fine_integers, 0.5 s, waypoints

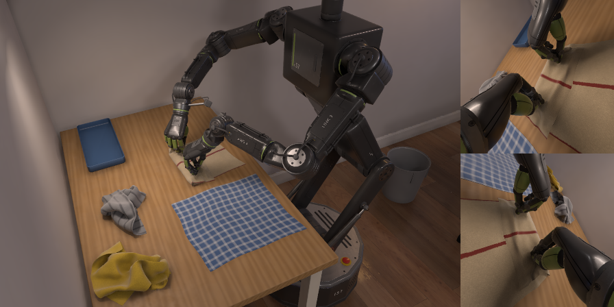R 491 -205 809, 0 -1 -100, 67 74 0, 0, tips 15 46 122, 21 52 126, 5 48 125, -13 47 121, -28 49 109. L 480 -74 812, 0 0 -100, -83 57 0, 0, tips 13 -49 122, 22 -47 124, 4 -49 125, -13 -47 122, -28 -49 109. Base. Camera 790 947 1672, -32 -73 -60, -91 42 -4
49127,-20497,80929,11327,29266,-73,0,1475,4649,12248,2124,5166,12605,531,4796,12500,-1285,4692,12125,-2804,4873,10948,47988,-7355,81156,14637,-27765,-35,0,1321,-4867,12207,2162,-4651,12441,406,-4860,12523,-1256,-4699,12197,-2800,-4883,10944,0,0,0

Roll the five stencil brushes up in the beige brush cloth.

50076,-20414,80834,11332,29272,-82,0,1674,5822,11761,2013,3754,12102,431,4337,12245,-1285,4686,12126,-2795,4870,10948,49074,-7125,81055,14645,-27750,-69,14,1907,-7453,10778,1844,-2910,11598,488,-3949,12010,-1259,-4709,12203,-2792,-4929,10944,0,12,4
